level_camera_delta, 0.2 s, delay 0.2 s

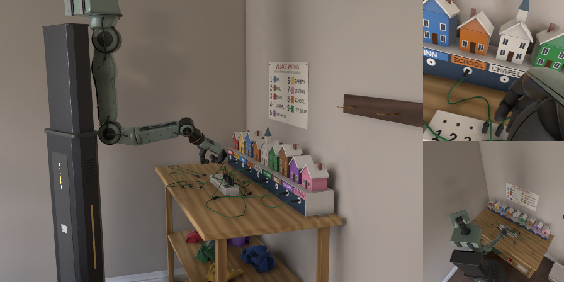R 0 493 2238, -1 92 40, 99 -3 11, 19, tips 23 30 129, 23 83 130, 8 53 90, -13 48 80. Base. Camera 613, 0 17 99, 100 2 0

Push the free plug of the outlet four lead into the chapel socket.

R496507498498445498501t500499500i500500500m500500500r500500500
